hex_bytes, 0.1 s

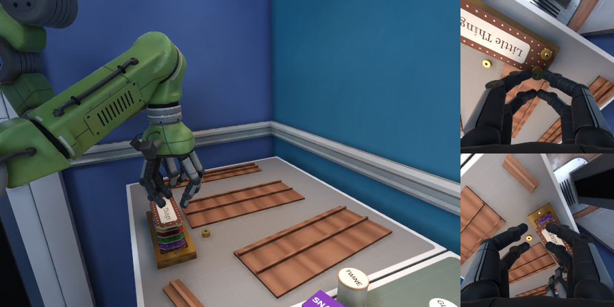R -121 246 497, 0 100 0, -99 0 15, 28, tips 18 -22 147, 18 22 147, -18 22 146, -18 -22 147. L -169 289 665, 0 100 0, -73 0 68, 14, tips 18 15 146, 18 -15 146, -18 -7 144, -18 7 144. Base. Camera 386, -2 31 95, 100 5 0

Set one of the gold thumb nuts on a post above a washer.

800800800800800800C778008008008008008008008008008008008008097CE7FF7F4802A9CFF280080F8088007F28088007F380680080D806800800800
